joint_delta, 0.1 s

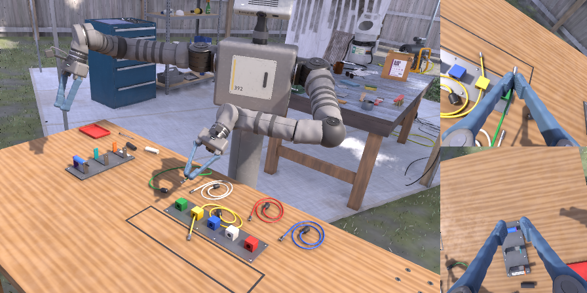R joints 78 86 -62 102 110 -105 -108, 506 -591 264, 38 -18 -91, -42 -91 0, 26. L joints 73 17 -91 112 48 -91 -54, 572 -91 138, 74 -30 -59, -17 -95 27, 0. Camera 1476 206 712, -88 -20 -44, -26 96 9

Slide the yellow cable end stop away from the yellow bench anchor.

L474503459520464492492499
